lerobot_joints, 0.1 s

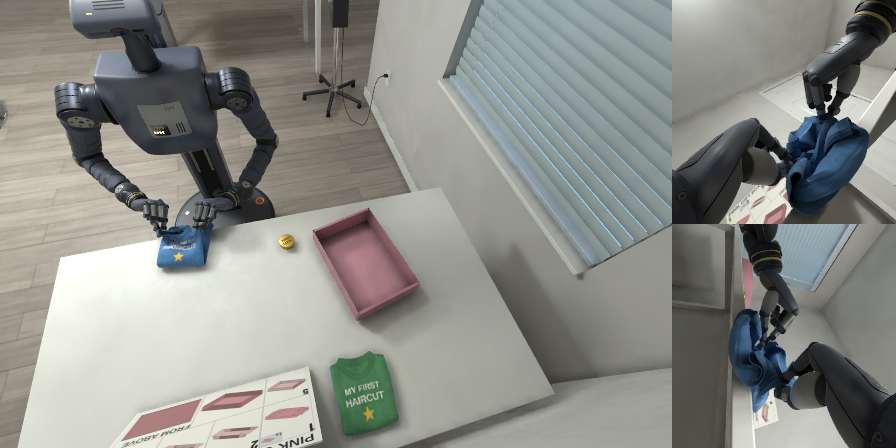R joints -23 28 -24 135 -55 1 14, 408 -77 828, 98 12 -18, 0 83 56, 0, tips 14 39 125, 16 52 126, 6 45 63, -10 43 56, -22 42 51. L joints -19 14 -18 124 -59 21 49, 426 32 827, 84 -47 -26, -3 45 -89, 0, tips 15 -40 125, 17 -52 126, 6 -45 63, -10 -43 56, -22 -42 51. Torso joints 557. Base. Camera 1004 294 1677, -50 17 -85, 24 97 5
{"right_j1.pos": -23.1, "right_j2.pos": 28.5, "right_j3.pos": -23.9, "right_j4.pos": 134.6, "right_j5.pos": -54.7, "right_j6.pos": 0.6, "right_j7.pos": 13.7, "right_grip.pos": 0, "right_thumb_x.pos": 14.0, "right_thumb_y.pos": 38.6, "right_thumb_z.pos": 125.4, "right_index_x.pos": 16.5, "right_index_y.pos": 51.8, "right_index_z.pos": 125.7, "right_middle_x.pos": 6.4, "right_middle_y.pos": 44.7, "right_middle_z.pos": 62.8, "right_ring_x.pos": -9.7, "right_ring_y.pos": 43.2, "right_ring_z.pos": 55.7, "right_little_x.pos": -22.0, "right_little_y.pos": 41.6, "right_little_z.pos": 50.8, "left_j1.pos": -19.2, "left_j2.pos": 13.8, "left_j3.pos": -17.7, "left_j4.pos": 124.4, "left_j5.pos": -59.4, "left_j6.pos": 20.6, "left_j7.pos": 49.0, "left_grip.pos": 0, "left_thumb_x.pos": 15.2, "left_thumb_y.pos": -40.2, "left_thumb_z.pos": 124.8, "left_index_x.pos": 17.2, "left_index_y.pos": -52.1, "left_index_z.pos": 125.9, "left_middle_x.pos": 6.4, "left_middle_y.pos": -45.0, "left_middle_z.pos": 62.5, "left_ring_x.pos": -10.1, "left_ring_y.pos": -42.7, "left_ring_z.pos": 55.7, "left_little_x.pos": -21.9, "left_little_y.pos": -41.7, "left_little_z.pos": 50.6, "t1.pos": 556.8, "forward.pos": 0.0, "left.pos": 0.0, "turn_left.pos": 0.0}

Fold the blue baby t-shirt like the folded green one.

{"right_j1.pos": -29.4, "right_j2.pos": 17.3, "right_j3.pos": -16.7, "right_j4.pos": 131.8, "right_j5.pos": -59.3, "right_j6.pos": 14.2, "right_j7.pos": 10.0, "right_grip.pos": 0, "right_thumb_x.pos": 16.6, "right_thumb_y.pos": 60.3, "right_thumb_z.pos": 117.0, "right_index_x.pos": 20.5, "right_index_y.pos": 32.0, "right_index_z.pos": 117.3, "right_middle_x.pos": 6.4, "right_middle_y.pos": 44.6, "right_middle_z.pos": 62.8, "right_ring_x.pos": -9.8, "right_ring_y.pos": 42.7, "right_ring_z.pos": 55.8, "right_little_x.pos": -21.7, "right_little_y.pos": 41.5, "right_little_z.pos": 50.9, "left_j1.pos": -21.9, "left_j2.pos": 9.9, "left_j3.pos": -14.6, "left_j4.pos": 123.2, "left_j5.pos": -58.0, "left_j6.pos": 26.9, "left_j7.pos": 44.6, "left_grip.pos": 0, "left_thumb_x.pos": 16.8, "left_thumb_y.pos": -59.9, "left_thumb_z.pos": 117.1, "left_index_x.pos": 19.8, "left_index_y.pos": -32.4, "left_index_z.pos": 117.5, "left_middle_x.pos": 6.4, "left_middle_y.pos": -44.8, "left_middle_z.pos": 63.1, "left_ring_x.pos": -10.6, "left_ring_y.pos": -42.2, "left_ring_z.pos": 56.4, "left_little_x.pos": -21.5, "left_little_y.pos": -41.6, "left_little_z.pos": 50.8, "t1.pos": 557.4, "forward.pos": -0.1, "left.pos": 0.0, "turn_left.pos": 0.0}
